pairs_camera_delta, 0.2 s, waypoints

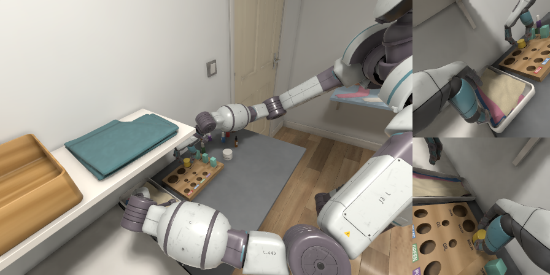R -109 125 1047, 4 82 57, -100 3 4, 29, tips 21 31 153, 30 79 155, 6 82 154. L -234 294 777, -1 71 70, 52 61 -60, 74, tips 21 -10 153, 30 -105 155, 5 -105 154. Base. Camera 755, -9 -82 -57

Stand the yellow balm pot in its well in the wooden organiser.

R: rotation rx=+0.0 ry=-0.1 rz=+0.0 grip=-15 thumb thumb_x=+0 thumb_y=+8 thumb_z=-1 index index_x=+0 index_y=-4 index_z=-1 middle middle_x=+0 middle_y=-5 middle_z=-2 | L: position x=+0 y=+0 z=+0 grip=+1 thumb thumb_x=+0 thumb_y=+0 thumb_z=+0 index index_x=+0 index_y=+0 index_z=+0 middle middle_x=+0 middle_y=+0 middle_z=+0 | base forward=+0 left=+0 turn_left=+0.0
